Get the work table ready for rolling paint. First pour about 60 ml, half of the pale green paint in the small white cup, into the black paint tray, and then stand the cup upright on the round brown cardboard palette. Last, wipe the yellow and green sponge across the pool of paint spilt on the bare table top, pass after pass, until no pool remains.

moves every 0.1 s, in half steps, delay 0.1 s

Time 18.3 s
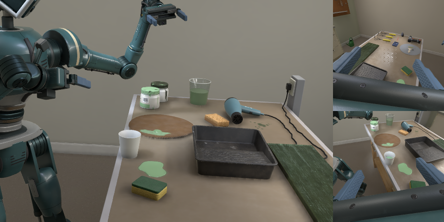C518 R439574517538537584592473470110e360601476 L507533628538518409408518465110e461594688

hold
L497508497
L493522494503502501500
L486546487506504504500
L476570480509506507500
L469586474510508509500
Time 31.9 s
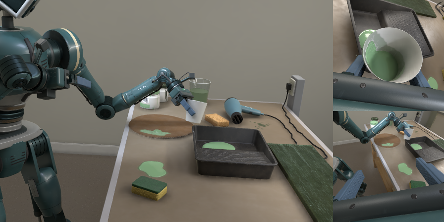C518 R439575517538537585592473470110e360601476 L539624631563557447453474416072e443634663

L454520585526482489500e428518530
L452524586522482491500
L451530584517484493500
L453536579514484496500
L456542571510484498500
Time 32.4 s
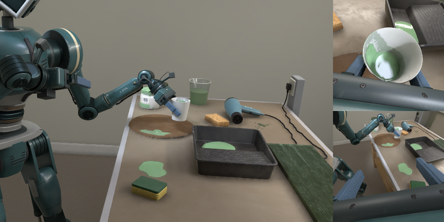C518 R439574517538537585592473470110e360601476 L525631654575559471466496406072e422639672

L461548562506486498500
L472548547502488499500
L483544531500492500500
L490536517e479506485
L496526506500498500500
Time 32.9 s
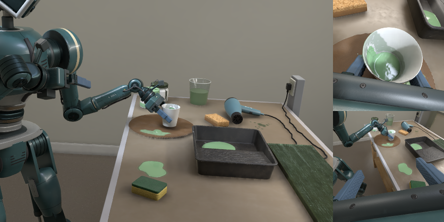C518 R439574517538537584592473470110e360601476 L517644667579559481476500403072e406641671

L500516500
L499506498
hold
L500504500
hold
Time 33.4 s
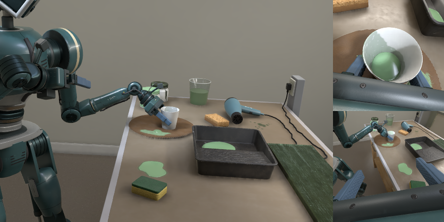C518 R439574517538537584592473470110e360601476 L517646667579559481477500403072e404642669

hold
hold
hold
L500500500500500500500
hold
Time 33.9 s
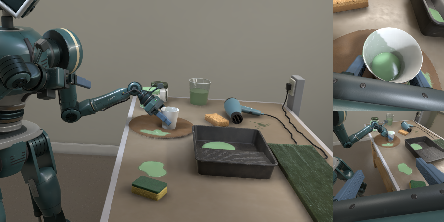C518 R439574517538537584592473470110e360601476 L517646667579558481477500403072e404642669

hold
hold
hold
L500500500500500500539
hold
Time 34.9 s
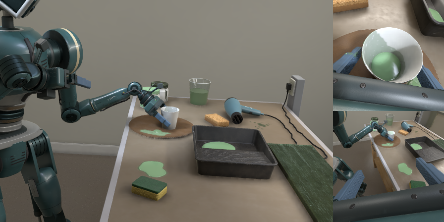C518 R439574517538537584592473470110e360601476 L517646667579558481477500403110e404642669

hold
R503502501500502500500 L498496501
R507506501501506502500 L494490501
R515514505502514506500 L486474504501500502500
R522522506504524509500 L478454505
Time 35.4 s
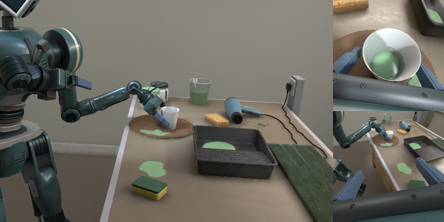C518 R440575518541538583591474467110e360602477 L516645667579559481477500403110e404642669

R529528507503530512500 L473440507
R534532507503534512500 L471432508
R535534507503534512500 L470430506
R533534506502534510500 L470434506
R534536507502536510500 L476448506
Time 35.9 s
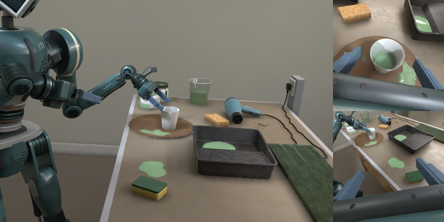C518 R449584520559541569579485441110e356605477 L508627669579559482477500403110e404639675

R535536507503536512500 L484466504
R535536507502534510500 L493482503
R535538507502534510500
R535538505502534510500
R535538505501536508500 L500500500
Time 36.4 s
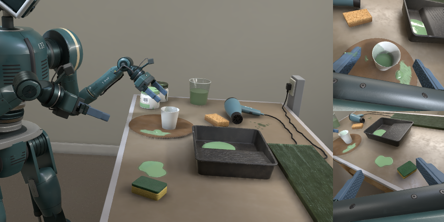C518 R459595522575547547556493417110e355606477 L505620670579559482477500403110e405637679

R536540504501536508500
R537542506502536510500
R536544504501536508500
R536546504501536508500
R536546504501536508500
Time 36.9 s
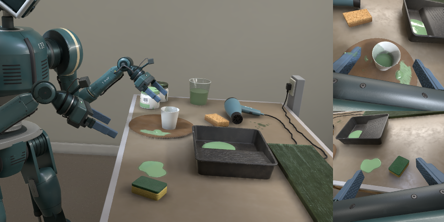C518 R469606523582553521526498403110e362611482 L505620670579559482477500403110e405637679

R538546503501536506500
R538548503500538504500
R539550505500538504500
R537548506500534504500
R536546509502532504500e544472505
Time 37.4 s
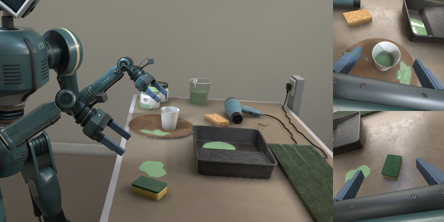C518 R479620525581558492491499400110e374619494 L505620670579559482477500403110e405637679

R534548509503530503500e553414467
R536550502503532501500e560400472
R535550500503532501500e561420500
R525538502503522501500e547452515
R514522503503514501500e527476512
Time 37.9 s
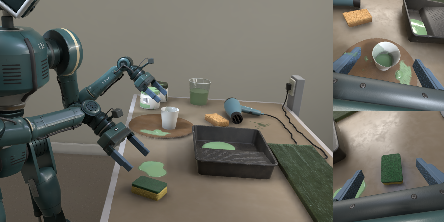C518 R489633526575559469463499407110e389602494 L505620670579559482477500403110e405637679

R505510502e512490508
hold
hold
hold
hold
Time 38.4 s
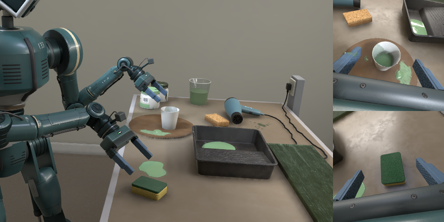C518 R490635526573559467459500409110e393599496 L505620670579559481477500403110e404637678

hold
hold
R505510496499500498477e504494500
R509524492498502496500e509486501
R517540488e512482503
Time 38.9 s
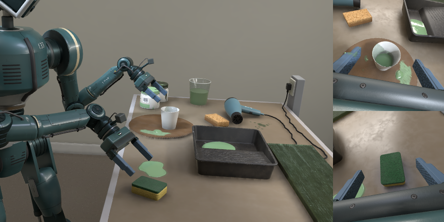C518 R491636526574559466458500409105e393598495 L505620670579559482477500403110e405637678

R525550487499500498500e518484512
R527552486e520490517
R525542487e516496517
R516528491500500500500e513500514
R507516497
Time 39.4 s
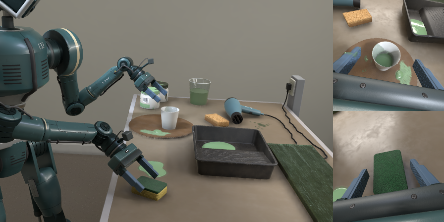C518 R497649522574557465458500409087e397595499 L505620670579559482477500403110e405637679

hold
hold
hold
hold
hold
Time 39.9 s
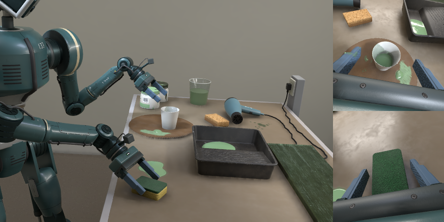C518 R498650522575557466458500409087e398595500 L505620670579559481477500403110e405637679

R502502499500500500478
hold
R500500500
hold
hold
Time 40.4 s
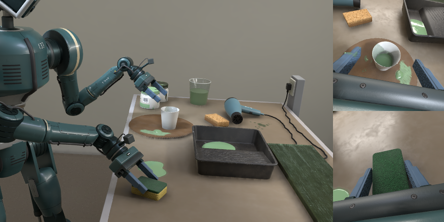C518 R498650522574557466458500409065e398596500 L505620670579559481477500403110e405637679

hold
R500500500500500500497
R500500500500500500496e504490500
Re504486498
R500500500500500500497
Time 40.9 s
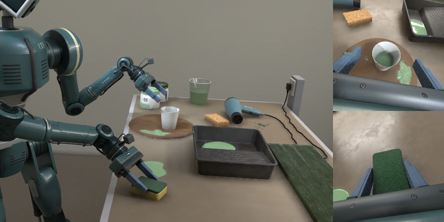C518 R498650522575557466458500409061e398595500 L505620670579559481477500403110e405637679

hold
R500500500500500500497
hold
hold
R502498504
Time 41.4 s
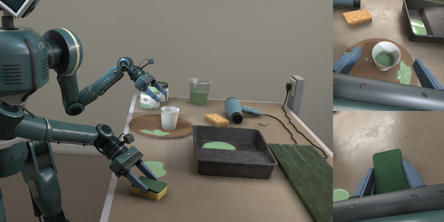C518 R498650522575557466458500409057e399594500 L505620670579559481477500403110e405637679

R501492508500496500497e504486498
R505482517500490500496e505476496
R508472529500484500500
R512468543500478500500
R516468554500472500500
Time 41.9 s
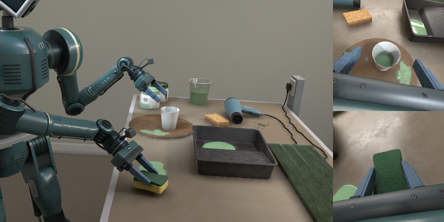C518 R499645527578557473467500406053e400590499 L505620670579559481477500403110e405637679

R517474560500468500500
R517484565500466500500
R518496562500466500500e514486513
R517510560500468500500e514494518
R513516557500470500500e510510519
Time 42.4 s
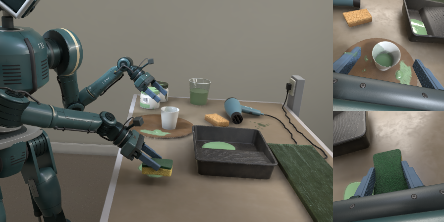C518 R504641544582557497497500400053e402586501 L505620670579559482477500403110e405637679

R510516550500474500500
R509514535500480500500
R506510524500486500500
R504506514
R501502506500498500500
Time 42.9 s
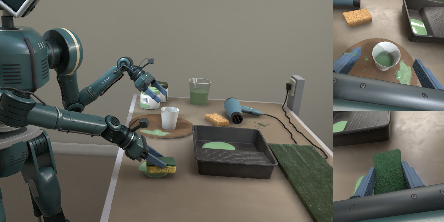C518 R507645554581557513516500401053e405587506 L505620670579559481477500403110e404637678

hold
hold
R501506497
R501514497
R500520500
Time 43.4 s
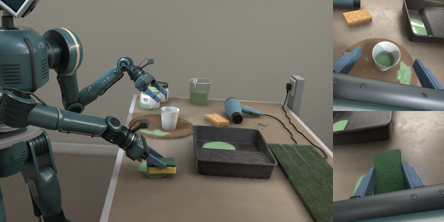C518 R507646555581557513516500401053e405588506 L505620670579559481477500403110e404637678

R500520500
R499516503
R499510503
R499506507
R497506514
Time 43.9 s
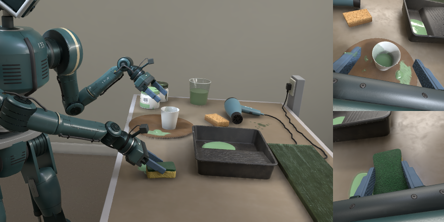C518 R507650555581557513516500401054e405591507 L505620670579559481477500403110e404637678

R495504519
R494502522
R495502524
R495502524
R497502523e507500510
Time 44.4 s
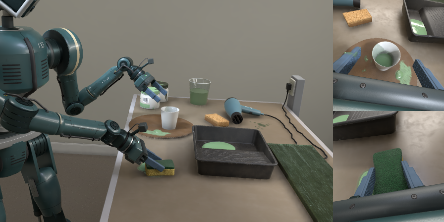C518 R506650560581557513516500401054e405593509 L505620670579559481477500403110e404637678

R496502521e507498510
R496500521
R494502522
R494502522
R496502521
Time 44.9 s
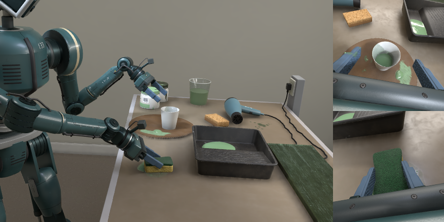C518 R504650566581557513516500401054e406593512 L505620670579559481477500403110e405637678

R496502521
R496500521
R496500521
R497502519
R498502516
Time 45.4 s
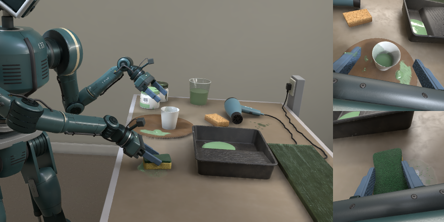C518 R503650572581557513516500401054e407595515 L505620670579559481477500403110e405637678

R498502512
hold
hold
hold
R499492498
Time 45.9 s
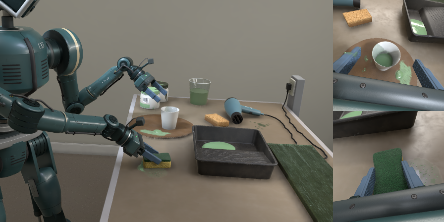C518 R503650573581557513516500401054e408595516 L505620670579559481477500403110e405637678

R497482493
R490476472e493478468
R484478446e483474449
R478488427e471482436
R475496420e464488435
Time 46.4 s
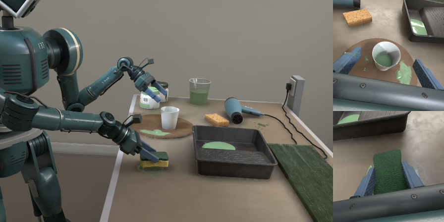C518 R500646565581557513516500401053e406591509 L505620670579559481477500403110e405637679

R478508433e465498449
R485516454e477504471
R492520477
R499518494
R500514504
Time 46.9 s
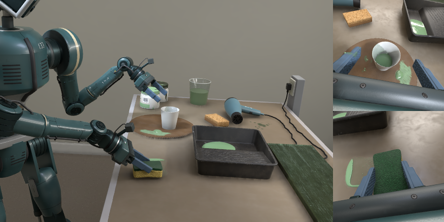C518 R495649552581557514517500401053e398591498 L505620670579559481477500403110e405637679

R498508512
R499504518
R499502524
R500502526
R498502525
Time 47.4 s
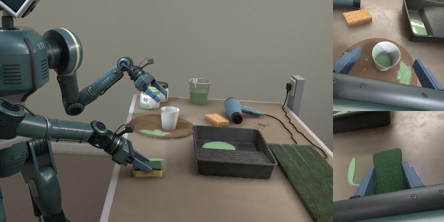C518 R495650556581557513516500401054e399593500 L505620670579559481477500403110e405637679

R498502525
R499502524
R499502524
R499502524
R499502524e507500512
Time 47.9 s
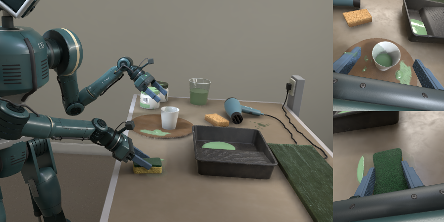C518 R495650563581557513516500401054e401595503 L505620670579559482477500403110e405637679

R499502524e511498515
R499502524
R499500524
R498500525
R499500524
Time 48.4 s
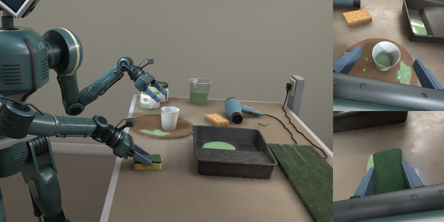C518 R495650570581557513516500401054e403596507 L505620670579559482477500403110e405637679

R500488522
R502478525
R510478539
R515486555e523494544
R513502551e519502544
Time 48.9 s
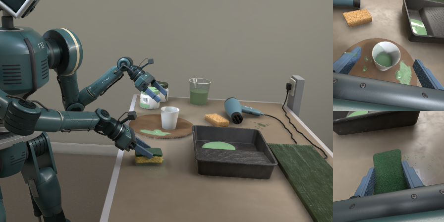C518 R496647579581557514517500401053e406595512 L505620670579559482477500403110e405637679

R508516534e510512535
R504520516e502512519
R502514504
R499510494
R502508488
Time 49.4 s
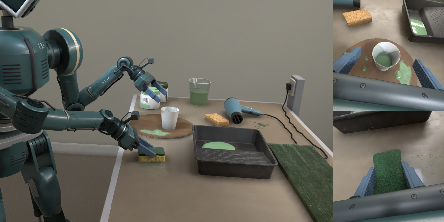C518 R498650585581557513516500401054e409597520 L505620670579559481477500403110e405637679

R503504481
R503502477
R504502472
R504502468
R507502465
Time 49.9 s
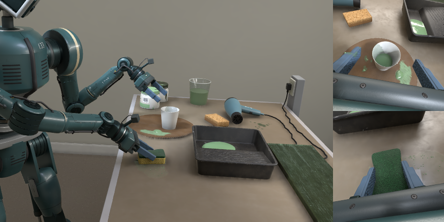C518 R498650579581557514517500401054e408597517 L505620670579559481477500403110e405637679

R508502462
R507502460
R505500461
R505500461e493488479
R506502463e494488481
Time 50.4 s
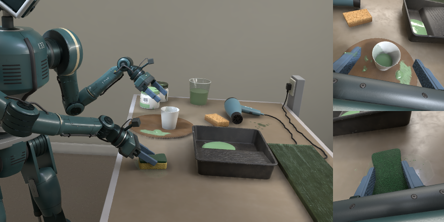C518 R499650569581557514517500401054e405596511 L505620670579559481477500403110e405637679

R505502470
R505502481
R502500490
hold
hold
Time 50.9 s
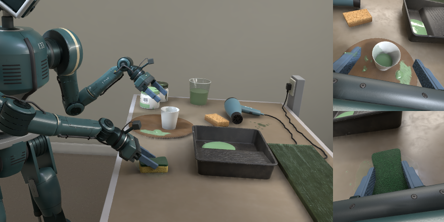C518 R500650564581557514517500401054e404594508 L505620670579559481477500403110e405637679

hold
R499494509500498500500
R495484519500496500500
R490470543500492500500
R486462565500488500500
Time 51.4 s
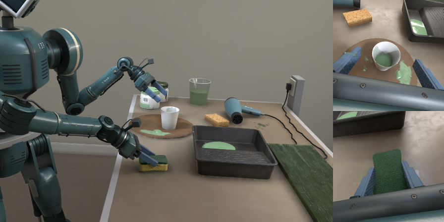C518 R500648566581557515518500402053e404593508 L505620670579559482477500403110e405637679

R482470580500484500500e518478523
R480486587500482500500e520486531
R478504587500482500500e516506537
R481518582500484500500e513516540
R485526563500486500500e509518535
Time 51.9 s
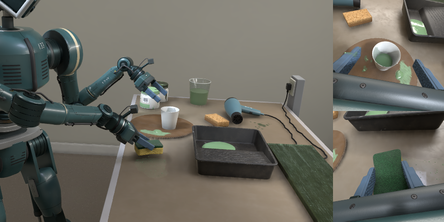C518 R495644589577557527534500406053e409590515 L505620670579559482477500403110e405637679

R491528541500490500500e505518526
R496520517
R498512505
R500504500
R500502500
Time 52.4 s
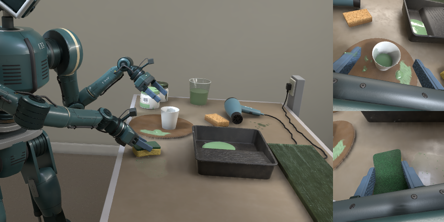C518 R493649597576557532539500408053e410594521 L505620670579559482477500403110e405637679

hold
hold
R500500500
R500500500500500500540
R500500500500500500540
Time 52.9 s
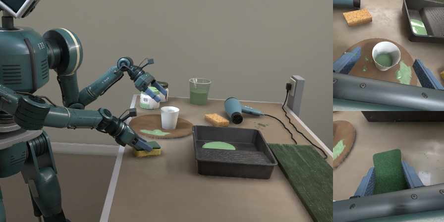C518 R493649597576557532539500408053e410595521 L505620670579559481477500403110e405637679

R500500500500500500540
R500500500500500500540
R500500500500500500535
hold
hold
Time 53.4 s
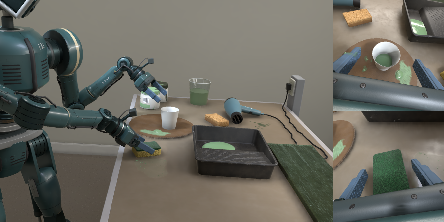C518 R493649597576557532539500408097e410595521 L505620670579559481477500403110e405637679

hold
hold
hold
R497494499
R495484498
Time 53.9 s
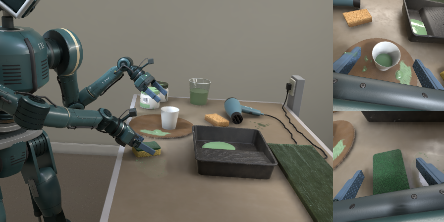C518 R493649597575557532539500408109e410595521 L505620670579559481477500403110e405637679

R490468496
R483450492
R476438490e501456471
R476434490e502448473
R482446493
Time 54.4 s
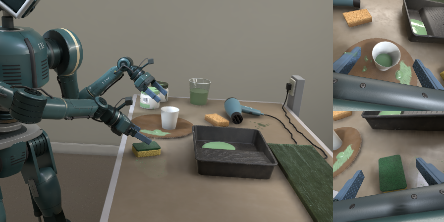C518 R488637595576557532539500408109e410588515 L505620670579559481477500403110e405637679

R487462495
R492478497
hold
hold
hold
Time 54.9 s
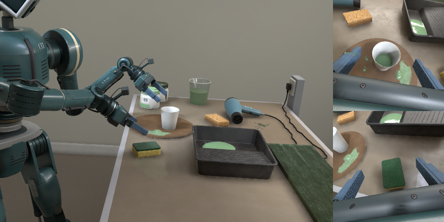C518 R486629594576557532539500408109e409581512 L505620670579559481477500403110e405637679

hold
hold
hold
hold
hold
